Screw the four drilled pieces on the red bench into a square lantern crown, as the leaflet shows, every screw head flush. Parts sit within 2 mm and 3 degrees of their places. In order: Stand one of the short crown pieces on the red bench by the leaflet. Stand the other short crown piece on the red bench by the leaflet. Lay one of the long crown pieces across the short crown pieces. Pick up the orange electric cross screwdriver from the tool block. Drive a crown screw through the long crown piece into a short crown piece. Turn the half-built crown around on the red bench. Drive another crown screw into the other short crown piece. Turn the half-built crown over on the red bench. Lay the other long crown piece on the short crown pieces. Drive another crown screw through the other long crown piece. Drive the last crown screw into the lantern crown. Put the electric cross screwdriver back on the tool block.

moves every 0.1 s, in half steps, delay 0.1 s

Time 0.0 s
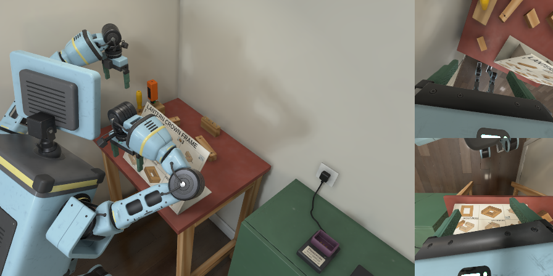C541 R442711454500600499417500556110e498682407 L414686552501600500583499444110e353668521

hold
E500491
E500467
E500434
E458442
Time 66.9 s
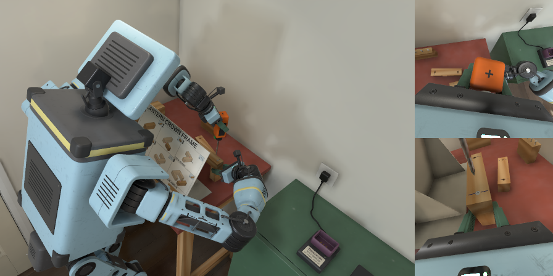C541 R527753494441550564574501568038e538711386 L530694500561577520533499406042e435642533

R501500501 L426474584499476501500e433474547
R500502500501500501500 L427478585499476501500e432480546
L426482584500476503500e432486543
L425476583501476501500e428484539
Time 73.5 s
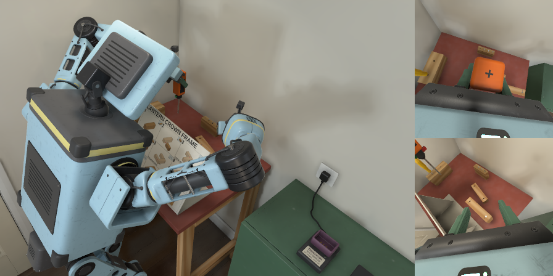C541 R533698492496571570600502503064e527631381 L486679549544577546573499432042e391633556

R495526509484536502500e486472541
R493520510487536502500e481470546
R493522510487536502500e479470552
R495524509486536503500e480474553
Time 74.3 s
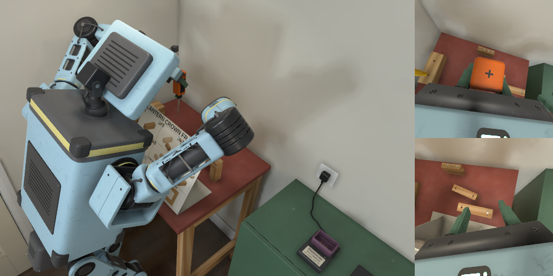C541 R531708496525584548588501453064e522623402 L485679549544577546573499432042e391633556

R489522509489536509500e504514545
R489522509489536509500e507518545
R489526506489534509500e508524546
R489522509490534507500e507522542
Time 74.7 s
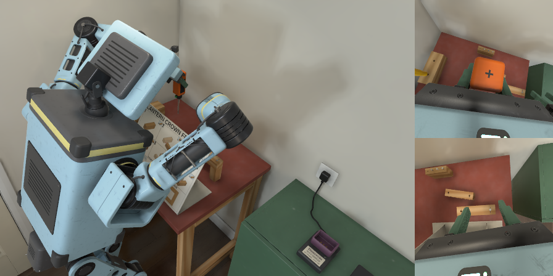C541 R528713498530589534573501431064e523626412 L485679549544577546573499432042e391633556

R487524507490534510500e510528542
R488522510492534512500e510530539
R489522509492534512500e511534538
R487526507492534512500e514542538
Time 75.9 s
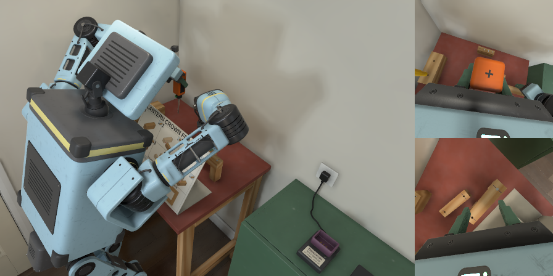C541 R519728504517598500503500400064e525644434 L485679549544577546573499432042e391633556

R486520512502534513500
R485520513502534513500
R483520512502534513500
R486520512502534513500
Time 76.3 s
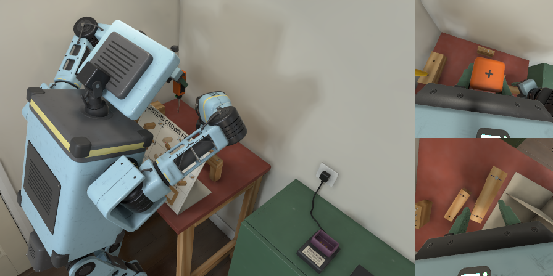C541 R516732507508600498477500403064e526648437 L485679549544577546573499432042e391633556

R486520512505534513500
R486520515505536513500
R488518513506536511500
R486518512506534511500
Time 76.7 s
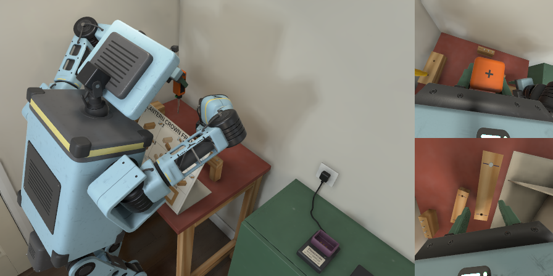C541 R513736510498600500452500412064e526651438 L486679549544577546573499432042e391633556

R486516512506534511500
R488518513507534510500e501506501
R488516513507532510500e500504503
R490512510506526508500
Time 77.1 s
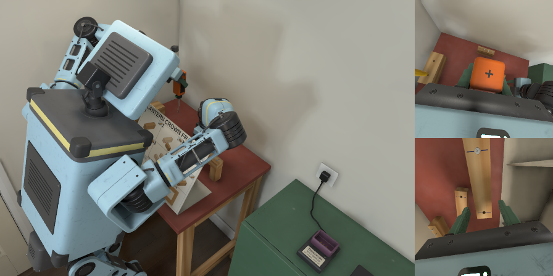C541 R510740512492599507432499427064e527653439 L486679549544577546573499432042e391633556

R493508507504518507500
R497506503503510503500
hold
hold
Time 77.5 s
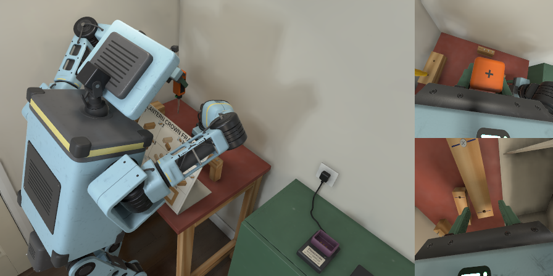C541 R510741513490599510426499433064e527654439 L486679549544577546573499432042e391633556

hold
R499514501
R499530504
R497546506
R495550506
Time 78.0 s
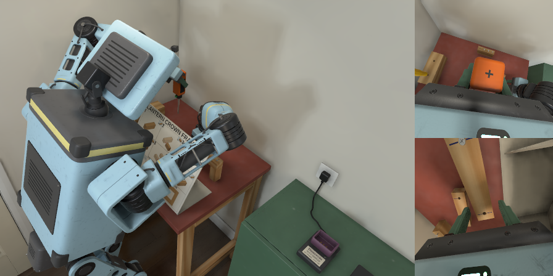C541 R509745514490599509426499433064e527657441 L485679549544577546573499432042e391633556

R496542504
R497528503
R499514501
R499504499
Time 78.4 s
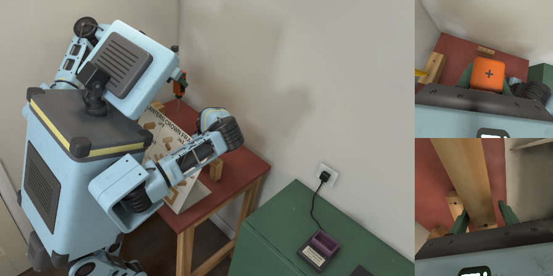C541 R509753515490599510426499433064e526661443 L486679549544577546573499432042e391633556

hold
R500498500500500500460
R500500500500500500460
R500500500500500500460
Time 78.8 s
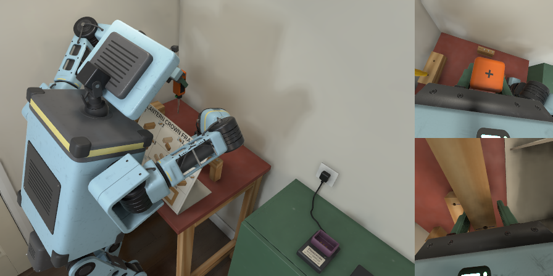C541 R508754515490599510426499433044e526661443 L485679549544577546573499432042e391633556

R500500500500500500460
R500500500500500500490
R500500500500500500490
R500500500500500500490
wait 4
R498492496500494500500
R496484493500486500500
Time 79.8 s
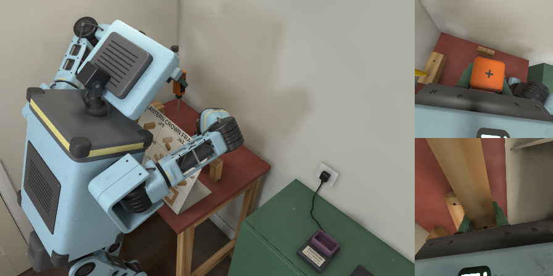C541 R508753514489599509427499432038e527661442 L485679549544577546573499432042e391633556

R494486489500476500500
R494494483500468500500
R494498480500464500500
R494496480500464500500
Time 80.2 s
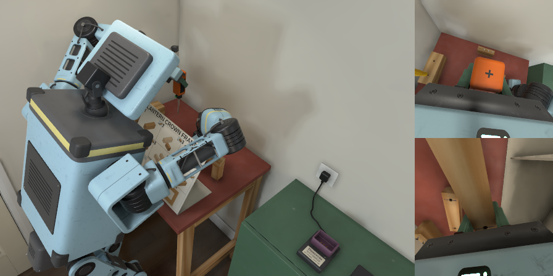C541 R507751511487599508443499418038e529661440 L486679549544577546573499432042e391633556

R494498480499462499500
R495498479499462499500
R495498479500464500500
R498500479500464500500
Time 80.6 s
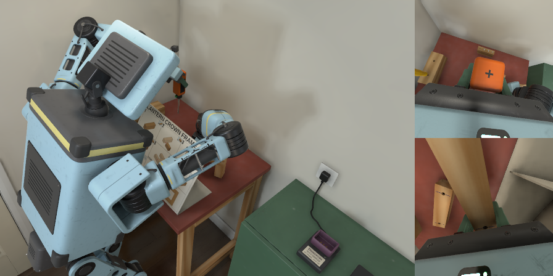C541 R506751508486599504465499406038e530662438 L485679549544577546573499432042e391633556

R499500477499462499500
R502498477500462500500
R502498477500462500500
R502500477500464500500
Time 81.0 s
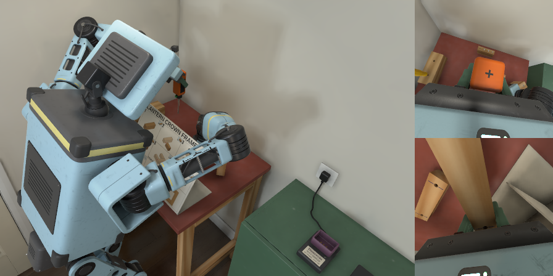C541 R506751502485599500497499400038e532663435 L486679549544577546573499432042e391633556

R502498477499464499500
R504498479500462497500
R506498479501462499500
R509500479500462500500
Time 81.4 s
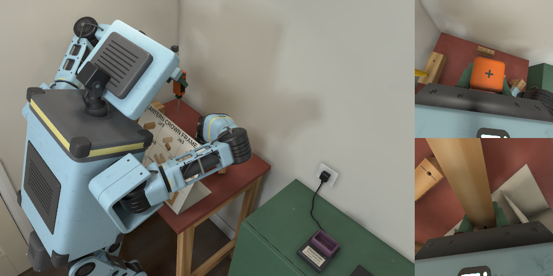C541 R507751498486599496525499403038e534664432 L485679549544577546573499432042e391633556

R511498480500464500500e505498489
R511498480500464500500e504496490
R512498478501462499500e505498489
R512500478501462499500e507502487
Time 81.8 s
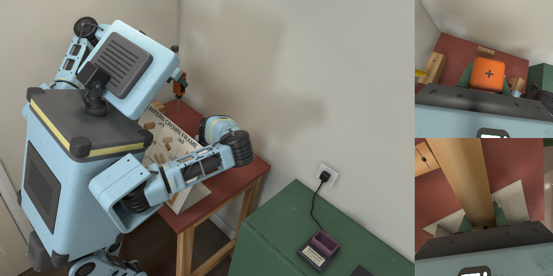C541 R509751494487599492547499412038e535664430 L486679549544577546573499432042e391633556

R512498481501464499500e505500489
R514498483500464500500e504500490
R516498483500462500500
R518500484501462499500
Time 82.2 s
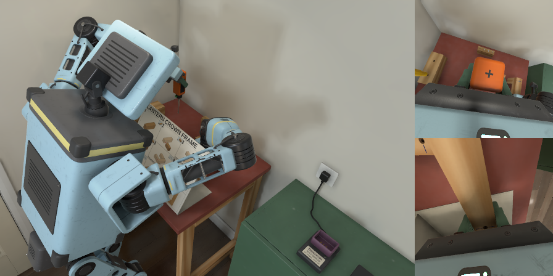C541 R512751490489599489570500429038e536664427 L485679549544577546573499432042e391633556

R518500487501464499500
R518498487500464500500
R519498485500462500500
R519498485501462499500
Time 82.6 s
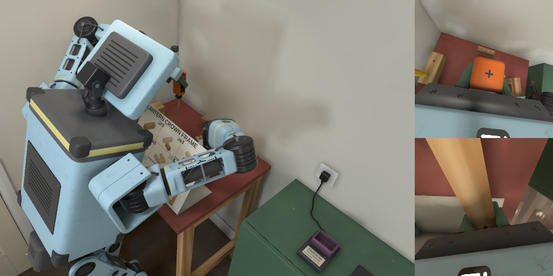C541 R517751486493599487589500454038e537665424 L486679549544577546573499432042e391633556

R519500488501464499500
R520498491501464499500
R521498492500462500500
R522498494500462500500
